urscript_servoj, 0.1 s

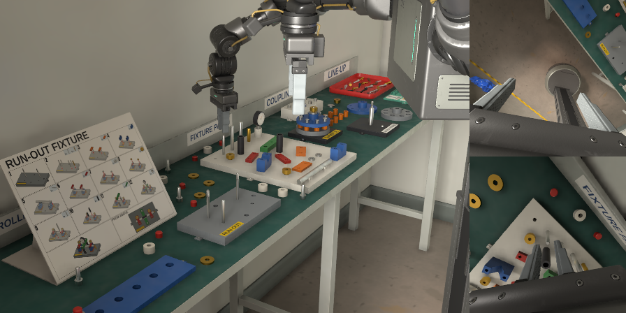R joints 87 44 -127 60 -54 16 -93, 565 -519 93, 0 0 -100, 41 -91 0, 24. L joints 145 47 -124 128 -76 33 165, 400 330 442, 0 0 -100, 0 -100 0, 110. Torso joints 886. Base. Camera 486 1482 781, 2 -93 -37, -100 -2 0
servoj([1.5167, 0.7693, -2.2092, 1.0438, -0.9496, 0.2875, -1.6196]) # right
rq_move(200) # right
servoj([2.5260, 0.8216, -2.1626, 2.2401, -1.3201, 0.5753, 2.8713]) # left
rq_move(0) # left
set_torso([0.886])
set_base([0.000, 0.000, 0.0000])

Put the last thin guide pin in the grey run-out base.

servoj([1.4586, 0.7447, -2.2071, 0.9880, -0.9080, 0.2950, -1.6257]) # right
set_base([0.000, 0.000, -0.0003])
